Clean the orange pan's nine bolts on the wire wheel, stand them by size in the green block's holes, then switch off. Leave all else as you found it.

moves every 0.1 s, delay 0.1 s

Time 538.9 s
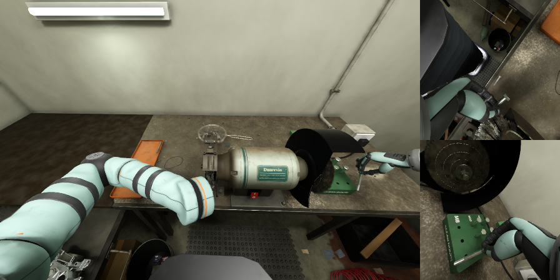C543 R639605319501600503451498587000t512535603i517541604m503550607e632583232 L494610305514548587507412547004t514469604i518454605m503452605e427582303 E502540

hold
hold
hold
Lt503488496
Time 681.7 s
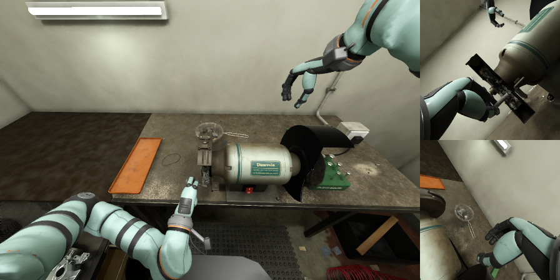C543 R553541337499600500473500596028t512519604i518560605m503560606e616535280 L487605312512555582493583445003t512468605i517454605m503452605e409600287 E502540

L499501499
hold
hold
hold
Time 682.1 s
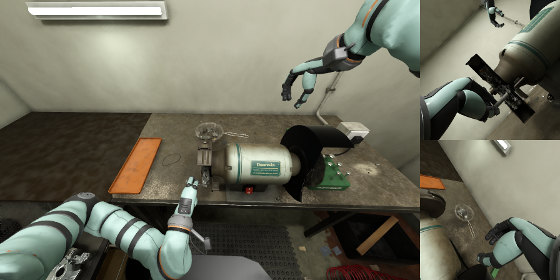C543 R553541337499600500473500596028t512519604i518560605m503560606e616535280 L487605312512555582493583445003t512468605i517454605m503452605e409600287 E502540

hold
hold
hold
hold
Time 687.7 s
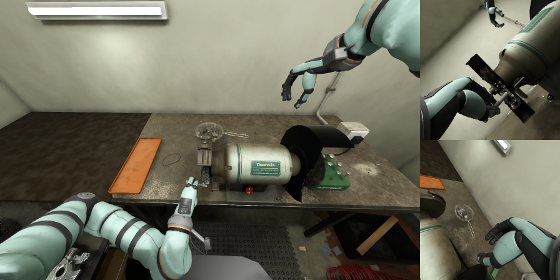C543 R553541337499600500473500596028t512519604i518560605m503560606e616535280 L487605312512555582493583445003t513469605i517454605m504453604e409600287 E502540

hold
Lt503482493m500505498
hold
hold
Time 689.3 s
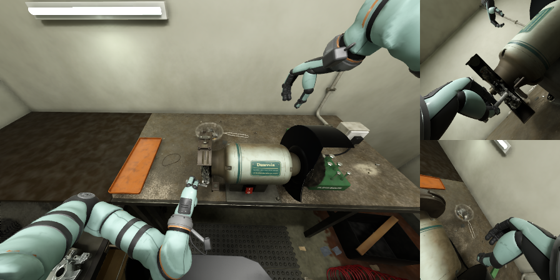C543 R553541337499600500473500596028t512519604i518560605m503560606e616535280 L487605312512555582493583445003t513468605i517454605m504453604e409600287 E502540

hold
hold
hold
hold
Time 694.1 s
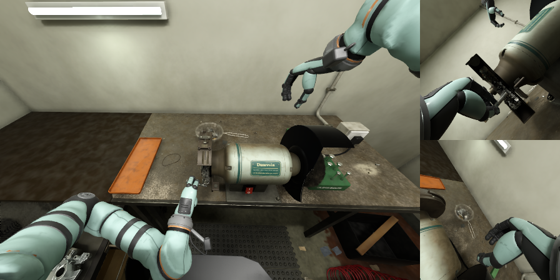C543 R553541337499600500473500596028t512519604i518560605m503560606e616535280 L487605312512555582493583445003t513468604i517453605m504452605e409600287 E502540

hold
hold
hold
hold
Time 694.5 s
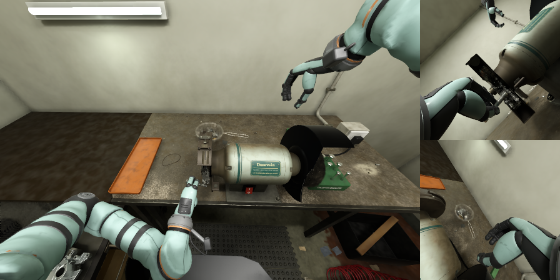C543 R553541337499600500473500596028t512519604i518560605m503560606e616535280 L487605312512555582493583445003t513468604i517453605m504452605e409600287 E502540

hold
hold
hold
hold
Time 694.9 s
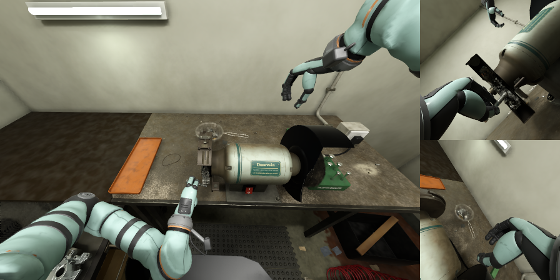C543 R553541337499600500473500596028t512519604i518560605m503560606e616535280 L487605312512555582493583445003t513468604i517453605m504452605e409600287 E502540

hold
hold
hold
hold
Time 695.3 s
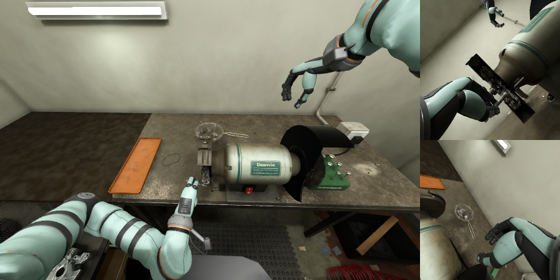C543 R553541337499600500473500596028t512519604i518560605m503560606e616535280 L487605312512555582493583445003t513468604i517453605m504452605e409600287 E502540

hold
hold
hold
hold
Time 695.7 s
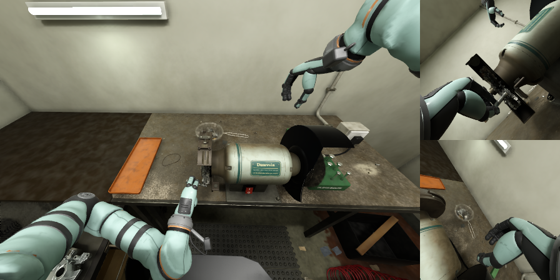C543 R553541337499600500473500596028t512519604i518560605m503560606e616535280 L487605312512555582493583445003t513468604i517453605m504452605e409600287 E502540

hold
hold
hold
hold
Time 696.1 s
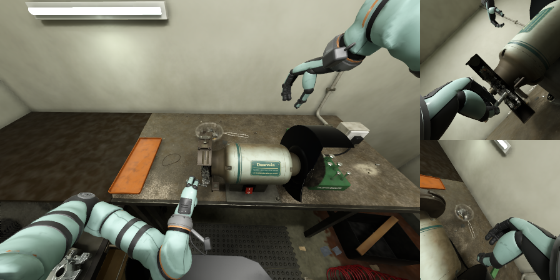C543 R553541337499600500473500596028t512519604i518560605m503560606e616535280 L487605312512555582493583445003t513468604i517453605m504452605e409600287 E502540

hold
hold
hold
hold
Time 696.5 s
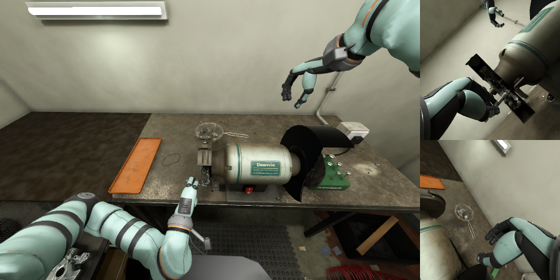C543 R553541337499600500473500596028t512519604i518560605m503560606e616535280 L487605312512555582493583445003t513468604i517453605m504452605e409600287 E502540

hold
hold
hold
hold
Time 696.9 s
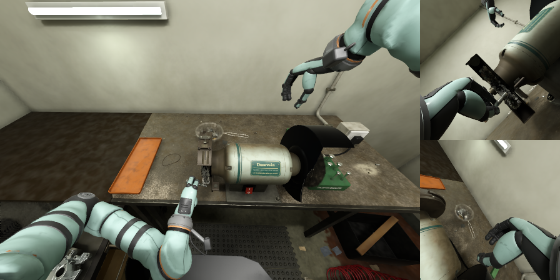C543 R553541337499600500473500596028t512519604i518560605m503560606e616535280 L487605312512555582493583445003t513468604i517453605m504452605e409600287 E502540

hold
hold
hold
hold
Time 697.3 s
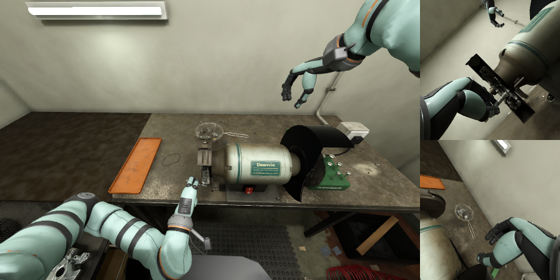C543 R553541337499600500473500596028t512519604i518560605m503560606e616535280 L487605312512555582493583445003t513468604i517453605m504452605e409600287 E502540

hold
hold
hold
hold
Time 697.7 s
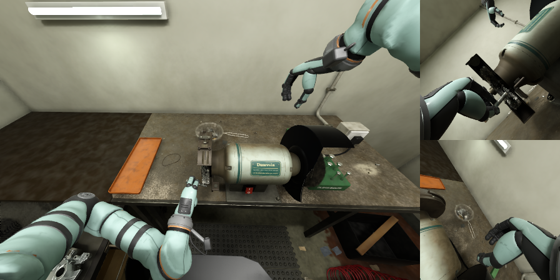C543 R553541337499600500473500596028t512519604i518560605m503560606e616535280 L487605312512555582493583445003t513468604i517453605m504452605e409600287 E502540

hold
Lt503483493i500511496
hold
hold
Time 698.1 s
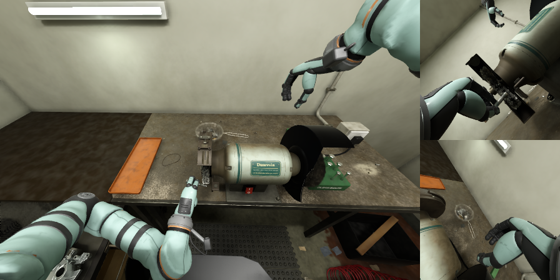C543 R553541337499600500473500596028t512519604i518560605m503560606e616535280 L487605312512555582493583445003t513468604i518453605m504452605e409600287 E502540

hold
Li498509496
hold
hold
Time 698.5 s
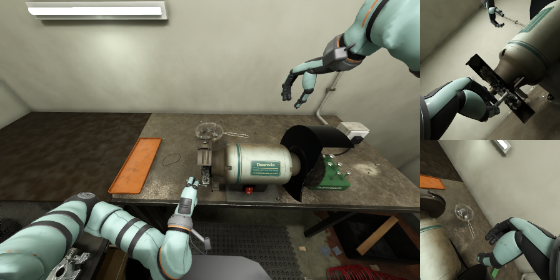C543 R553541337499600500473500596028t512519604i518560605m503560606e616535280 L487605312512555582493583445003t513468604i519453606m504452605e409600287 E502540

Li499510496
hold
hold
hold
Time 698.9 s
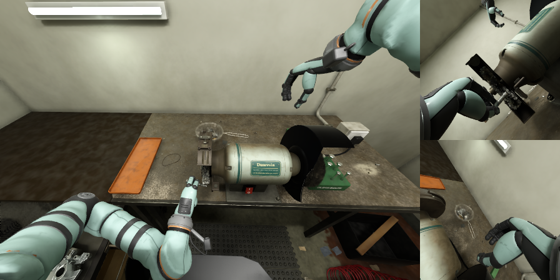C543 R553541337499600500473500596028t512519604i518560605m503560606e616535280 L487605312512555582493583445003t513468604i517453605m504452605e409600287 E502540

hold
hold
hold
hold
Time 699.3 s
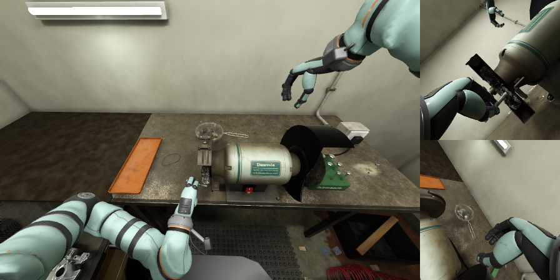C543 R553541337499600500473500596028t512519604i518560605m503560606e616535280 L487605312512555582493583445003t513468604i517453605m504452605e409600287 E502540

hold
hold
hold
hold
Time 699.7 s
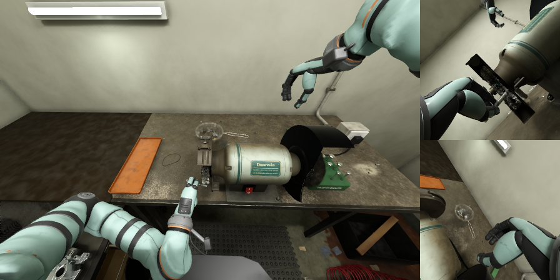C543 R553541337499600500473500596028t512519604i518560605m503560606e616535280 L487605312512555582493583445003t513468604i517453605m504452605e409600287 E502540

hold
hold
hold
hold
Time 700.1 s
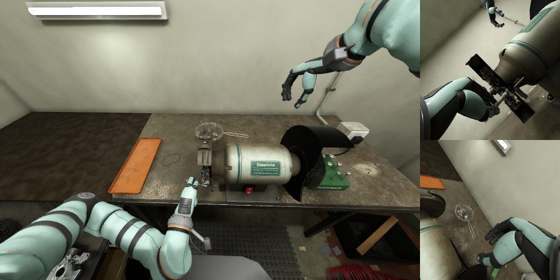C543 R553541337499600500473500596028t512519604i518560605m503560606e616535280 L487605312512555582493583445003t513468604i517453605m504452605e409600287 E502540

hold
hold
hold
hold
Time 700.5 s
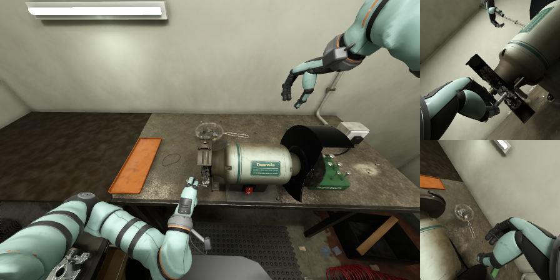C543 R553541337499600500473500596028t512519604i518560605m503560606e616535280 L487605312512555582493583445003t513468604i517453605m504452605e409600287 E502540

hold
hold
hold
hold
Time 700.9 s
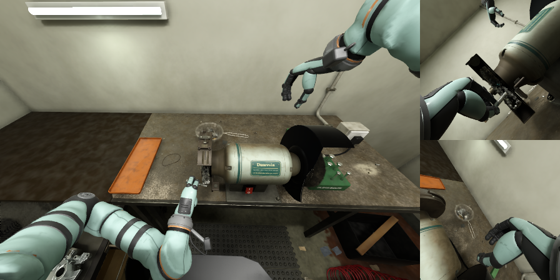C543 R553541337499600500473500596028t512519604i518560605m503560606e616535280 L487605312512555582493583445003t513468604i517453605m504452605e409600287 E502540

hold
hold
hold
hold
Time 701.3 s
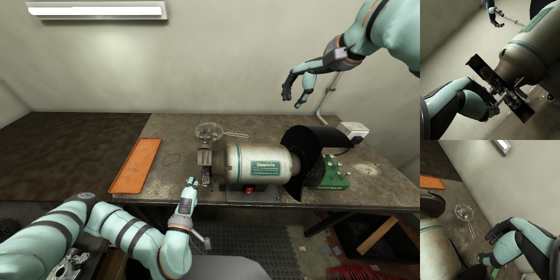C543 R553541337499600500473500596028t512519604i518560605m503560606e616535280 L487605312512555582493583445003t513468604i517453605m504452605e409600287 E502540

hold
hold
hold
hold
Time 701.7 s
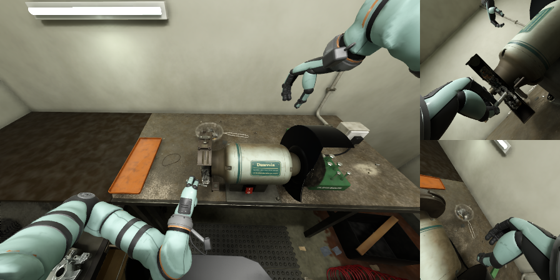C543 R553541337499600500473500596028t512519604i518560605m503560606e616535280 L487605312512555582493583445003t513468604i517453605m504452605e409600287 E502540

hold
hold
hold
hold
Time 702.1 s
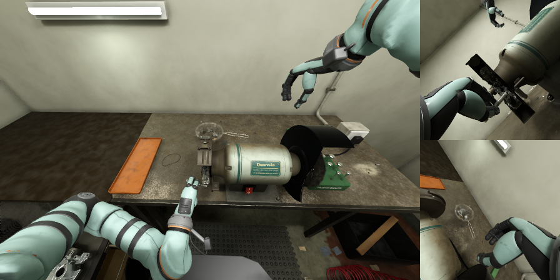C543 R553541337499600500473500596028t512519604i518560605m503560606e616535280 L487605312512555582493583445003t513468604i517453605m504452605e409600287 E502540

L499501499
L499502498
L499502497
L497502496t503483494i500511496m500505498
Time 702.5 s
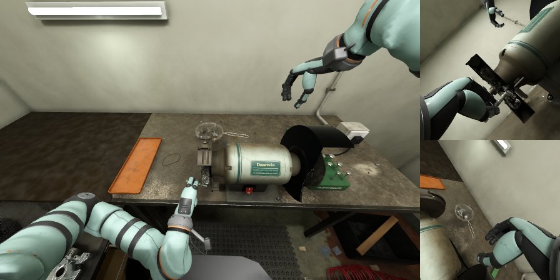C543 R553541337499600500473500596028t512519604i518560605m503560606e616535280 L487605311512555582493583445003t513468604i517453605m504452604e409601287 E502540

L493503495
L487504495
R497501498 L482504497500500502500
R491501499 L480506503501501505500
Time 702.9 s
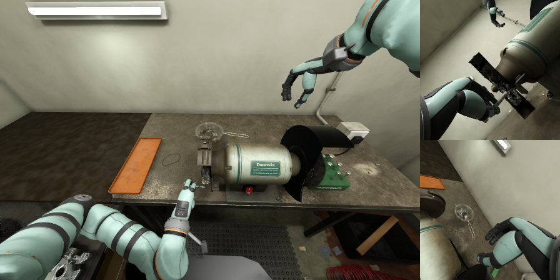C543 R553541337499600500473500596028t512519604i518560605m503560606e616535280 L484606310512555582493583445003t513468605i518453606m503453605e406600286 E502540

R483501500500499500500 L481508510502502509500e482472511
R470501501500497500500 L482505516504502515500e486465517
R457501502500496500500 L484501520505503520500e489460519
R447502502500496500500 L485498521506504523500e490456520
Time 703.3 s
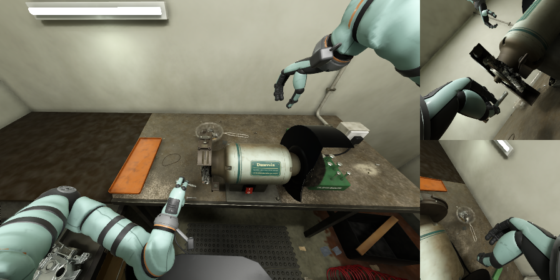C543 R546542337499600500471500596028t512519604i518560605m503560606e612534285 L476608314506554584479583448003t514468605i518453606m503453605e399590289 E502540

R441502502501496500500 L484495520506504524500e492453518
R439502503501496500500 L485493520506503524500e494451516
R439501503501495500500 L487491520506504524500
R438502502500495500500 L488488519506504525500
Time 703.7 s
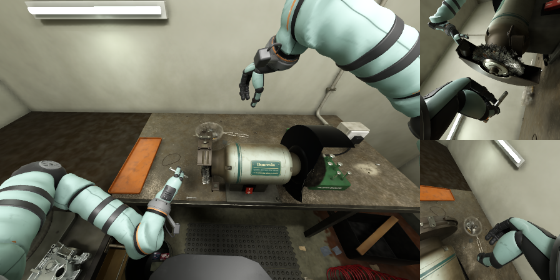C543 R522542339500600500465500594028t512519604i518560605m503560606e595531297 L469605324493545589448574458003t514468605i518453606m503453605e396572296 E502540

R439503502500495501500e447493518 L489486519506504524500e500446509
R440503503501496501500e447496514 L490484519506504524500e503444507
R443504503501496501500e448496510 L491483519506503524500e503447503
R448507503e452498506 L491481517506503524500e502449498
